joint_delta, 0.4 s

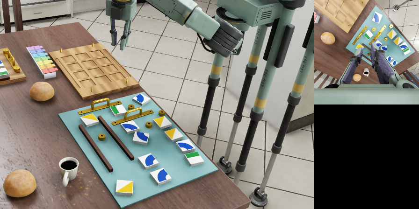R joints -45 114 66 92 63 111 85, 679 -59 298, -1 0 -100, -60 80 0, 22. Torso joints 573. Base. Camera 1369 1023 986, -51 -63 -59, -82 57 11

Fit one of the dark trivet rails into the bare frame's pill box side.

R496482575383571477496500 B500500500
